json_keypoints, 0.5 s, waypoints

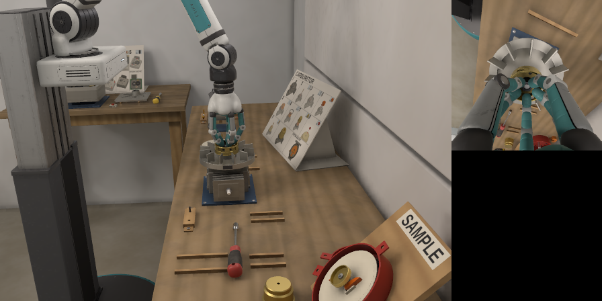R 520 -153 998, 1 0 -100, 85 -52 1, 21, tips 0 -18 147, 17 -5 146, 11 15 146, -11 15 147, -18 -6 146. Base. Camera 544 -1494 1446, -2 94 -34, 100 1 -4
{"arm": {"points": [518.7, -153.0, 1117.7, 502.1, -142.8, 997.5, 536.9, -163.9, 997.8], "thumb": [0.0, -18.4, 146.9], "index": [17.3, -5.3, 146.4], "middle": [10.9, 14.6, 146.4], "ring": [-10.8, 14.8, 146.6], "little": [-17.6, -6.0, 146.5]}, "base": [0.0, 0.0, 0.000]}

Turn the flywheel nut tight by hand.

{"arm": {"points": [519.6, -152.9, 1117.0, 502.1, -163.1, 996.9, 538.5, -143.5, 997.1], "thumb": [0.0, -18.7, 146.7], "index": [17.2, -5.5, 146.8], "middle": [10.6, 14.8, 146.2], "ring": [-11.1, 14.4, 146.2], "little": [-17.4, -6.1, 146.5]}}
